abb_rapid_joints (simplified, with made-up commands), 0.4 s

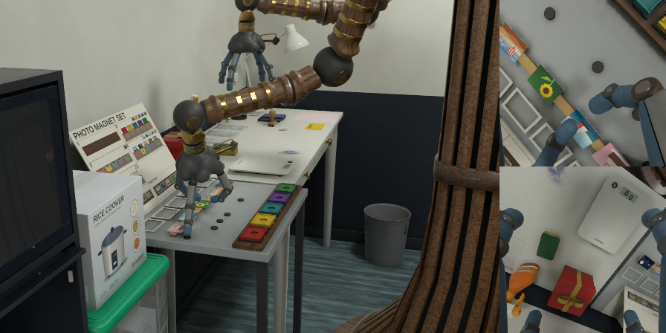R joints 34 52 -73 83 50 -99 -51, 745 -176 302, 0 0 -100, 0 100 0, 195, tips 0 -110 179, 109 0 179, 0 109 179, -109 0 179. L joints -41 30 99 84 -15 -93 -40, 554 344 53, 8 -33 -94, -97 -26 1, 28, tips 0 24 163, 143 0 160, 0 -23 163, -145 0 159. Torso joints 598. Base. Camera -343 1548 631, 50 -81 -30, -85 -53 0
T_ROB_R: MoveAbsJ [34.5,52.3,-73.1,82.8,49.9,-98.6,-50.7], v10, fine, tool0;
T_ROB_R: g_MoveTo 195.4;
T_ROB_R: Set_thumb [0.0,-109.6,178.9];
T_ROB_R: Set_index [109.4,0.0,179.0];
T_ROB_R: Set_middle [0.0,109.4,179.0];
T_ROB_R: Set_ring [-109.4,0.0,179.0];
T_ROB_L: MoveAbsJ [-41.2,30.4,99.3,84.1,-14.9,-93.2,-39.9], v10, fine, tool0;
T_ROB_L: g_MoveTo 27.9;
T_ROB_L: Set_thumb [0.0,24.1,162.6];
T_ROB_L: Set_index [143.5,0.0,159.9];
T_ROB_L: Set_middle [0.2,-23.4,163.2];
T_ROB_L: Set_ring [-144.9,0.4,158.6];
Set_torso [597.7];
Set_base [0.0,0.0,0.0];

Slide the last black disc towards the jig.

T_ROB_R: MoveAbsJ [34.4,52.4,-73.1,82.8,50.0,-98.6,-50.6], v10, fine, tool0;
T_ROB_L: MoveAbsJ [-45.3,29.2,103.2,86.2,-13.2,-92.9,-40.3], v50, fine, tool0;
T_ROB_L: g_MoveTo 28.2;
T_ROB_L: Set_thumb [0.0,24.8,162.9];
T_ROB_L: Set_index [146.8,0.0,156.6];
T_ROB_L: Set_middle [0.3,-23.3,163.3];
T_ROB_L: Set_ring [-146.3,0.4,157.1];
Set_base [-0.1,0.0,0.0];
